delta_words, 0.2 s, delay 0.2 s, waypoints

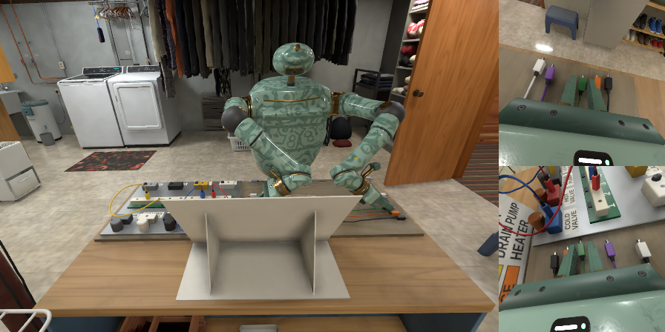R -12 500 700, -82 57 -1, -1 1 100, 21. L 476 501 695, 81 58 -1, -1 0 -100, 21. Base. Camera 537, -1 43 90, 100 3 0

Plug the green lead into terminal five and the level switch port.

R down 10 near 2 tipaway 0 L down 10 near 2 tipaway 0 B500501500
